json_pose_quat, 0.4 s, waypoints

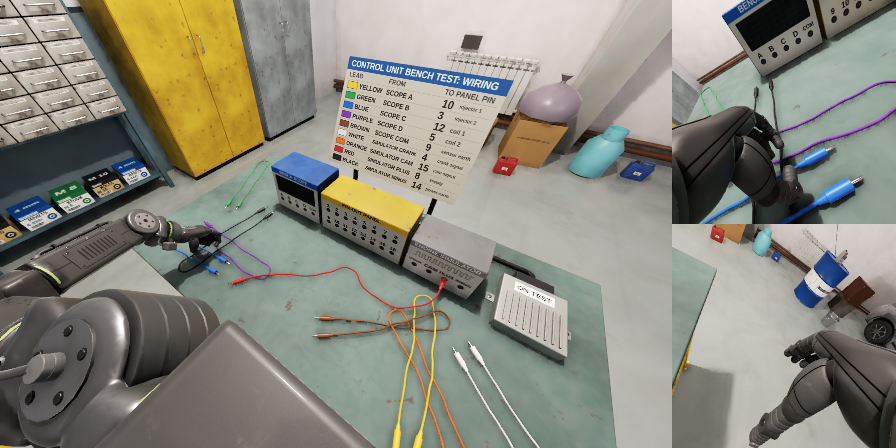R 381 -486 187, 2 5 -100, 87 -50 0, 81, tips 13 -10 103, 18 89 104, 3 90 105, -11 90 102, -24 88 86. L 261 602 35, 3 -22 -97, -99 -13 0, 13, tips 14 -21 90, 14 -58 92, 5 -37 62, -9 -33 55, -18 -33 50. Base. Head 35 46. Camera 118 47 605, 57 40 -72, 57 -82 0
{"right": {"position": [0.381, -0.486, 0.187], "rotation": [0.014, -0.865, -0.501, -0.021], "gripper": 0.081, "thumb": [0.013, -0.010, 0.103], "index": [0.018, 0.089, 0.104], "middle": [0.003, 0.090, 0.105], "ring": [-0.011, 0.090, 0.102], "little": [-0.024, 0.088, 0.086]}, "left": {"position": [0.261, 0.602, 0.035], "rotation": [0.075, 0.746, -0.657, 0.084], "gripper": 0.013, "thumb": [0.014, -0.021, 0.090], "index": [0.014, -0.058, 0.092], "middle": [0.005, -0.037, 0.062], "ring": [-0.009, -0.033, 0.055], "little": [-0.018, -0.033, 0.050]}, "base": [0.000, 0.000, 0.000], "head": [0.609, 0.802]}

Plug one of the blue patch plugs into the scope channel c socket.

{"right": {"position": [0.380, -0.486, 0.187]}, "left": {"position": [0.226, 0.574, 0.018], "rotation": [0.074, 0.742, -0.660, 0.084], "thumb": [0.013, -0.021, 0.090], "middle": [0.005, -0.036, 0.063], "ring": [-0.009, -0.034, 0.055], "little": [-0.017, -0.032, 0.050]}, "head": [0.606, 0.802]}
